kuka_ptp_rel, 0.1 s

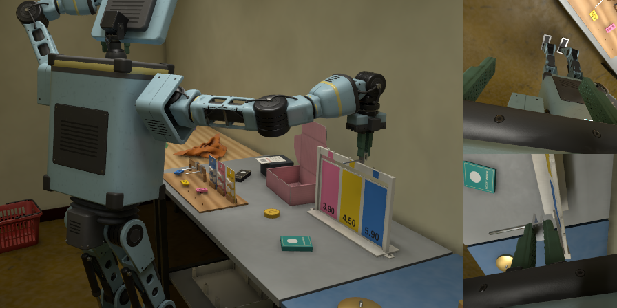R joints 135 92 -106 58 78 -106 -94, 254 -782 303, -1 1 -100, 85 -52 -1, 12. L joints 2 137 50 109 -33 101 -130, 270 247 557, 0 0 -100, 0 -100 0, 110. Torso joints 509. Base. Camera -1227 -1265 747, 80 52 -28, 54 -84 0

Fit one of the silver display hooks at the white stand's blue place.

R: PTP_REL {A1 0.03, A2 -0.24, A3 0.19, A4 -0.72, A5 -0.22, A6 -0.09, A7 -0.54}
R: GRIP(0.0)
